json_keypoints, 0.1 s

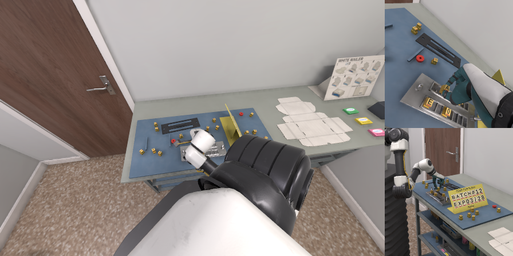R 282 -322 935, 0 0 -100, 80 -60 0, 4, tips 15 33 124, 16 59 126, 7 45 63, -10 42 56, -22 42 51. Base. Head -46 53. Camera 41 -57 1548, 42 -43 -80, -72 -70 0
{"arm": {"points": [282.1, -321.4, 1054.5, 272.6, -314.4, 934.5, 291.7, -328.9, 934.5], "thumb": [15.3, 32.7, 124.2], "index": [15.7, 58.5, 125.8], "middle": [6.9, 45.0, 63.2], "ring": [-9.8, 42.4, 56.5], "little": [-21.8, 41.6, 51.0]}, "base": [0.0, 0.0, 0.000], "head": [-0.800, 0.921]}

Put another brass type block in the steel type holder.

{"arm": {"points": [283.8, -321.2, 1054.7, 275.8, -315.4, 934.7, 291.8, -327.5, 934.7], "thumb": [16.9, 45.7, 120.2], "index": [17.7, 46.1, 121.5], "middle": [6.8, 44.4, 63.7], "ring": [-9.9, 42.1, 56.4], "little": [-21.0, 40.9, 51.7]}, "base": [0.0, 0.2, 0.000]}
